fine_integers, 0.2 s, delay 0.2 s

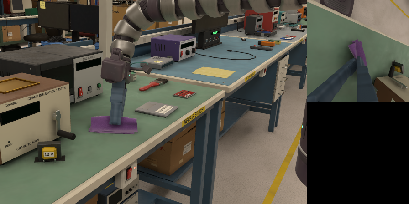R 694 116 25, -16 39 -91, -37 83 42, 2. Camera 59 1024 450, 46 -83 -31, -87 -49 4
69403,11620,2504,6203,-29267,-6474,197

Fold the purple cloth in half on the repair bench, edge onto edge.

69358,11555,2405,6472,-29150,-6625,0
